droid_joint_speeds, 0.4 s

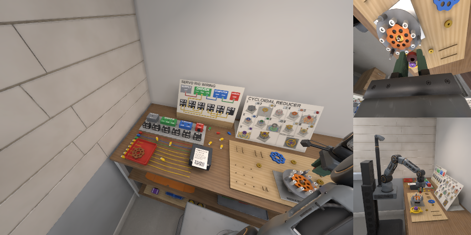R joints 40 29 88 0 63 -114, 442 -323 175, 0 0 -100, 96 -28 0, 22. Torso joints 463. Base. Head 18 42. Camera 19 192 697, 71 23 -67, 31 -95 0

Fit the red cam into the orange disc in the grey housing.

[-0.01, -0.10, 0.49, -0.01, -0.39, -0.65, 1.00, 0.000, 0.000, 0.000, 0.000, 0.00, 0.00]
